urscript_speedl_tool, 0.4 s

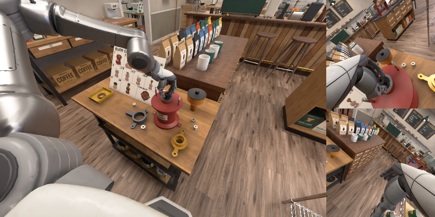R 500 103 76, 0 100 0, 42 0 91, 104, tips 9 -10 133, 25 112 135, 7 113 135, -11 113 131. L 17 358 448, 0 100 0, -79 0 -61, 20, tips 15 -32 134, 26 -68 135, 6 -68 135, -11 -47 60. Base. Head 25 45. Camera 547, 0 71 70, 100 0 0

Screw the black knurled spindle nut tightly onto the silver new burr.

speedl(in_tool([0.001, 0.000, 0.000, 0.00, 0.00, 0.00]), a=5) # right
rq_move(0) # right
set_thumb([0.000, 0.000, 0.000]) # right
set_index([0.000, 0.000, 0.000]) # right
set_middle([0.000, 0.000, 0.000]) # right
set_ring([0.000, 0.000, 0.000]) # right
speedl(in_tool([0.004, -0.001, -0.015, -0.01, 0.01, -1.54]), a=5) # left
rq_move(184) # left
set_thumb([-0.003, 0.012, 0.000]) # left
set_index([0.001, -0.013, 0.000]) # left
set_middle([0.000, -0.013, 0.000]) # left
set_ring([0.000, 0.000, 0.000]) # left
set_base([0.000, 0.000, 0.000])
set_head([0.00, 0.00])
